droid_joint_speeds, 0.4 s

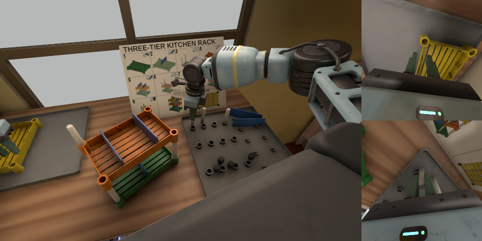R joints 104 40 -110 80 96 -73 -8, 539 -284 67, 0 0 -100, 73 -68 0, 14. L joints 95 28 -94 37 -88 81 0, 630 362 76, 1 0 -100, 15 99 0, 24. Torso joints 503. Base. Camera 106 -33 545, 64 -29 -71, -41 -91 0

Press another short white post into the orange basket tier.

[0.21, 0.05, 0.08, 0.12, 0.08, -0.23, 0.05, 1.00, 0.00, 0.01, 0.00, 0.01, 0.00, 0.00, 0.00, 0.78, -0.001, 0.000, 0.000, 0.000]
